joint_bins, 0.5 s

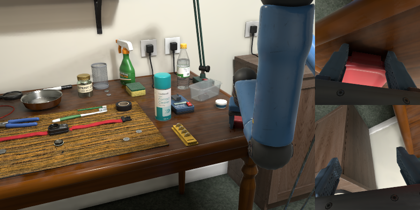R joints -16 23 106 -12 -105 21, 604 -109 163, 43 -8 -90, 17 98 0, 94. L joints -14 -9 119 6 -89 -14, 434 106 18, 33 -18 -93, 48 88 0, 62. Torso joints 711. Camera -508 591 533, 91 -16 -39, -19 -98 -3

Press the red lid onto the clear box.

128 128 128 128 128 128 255 128 128 127 128 129 128 135 128
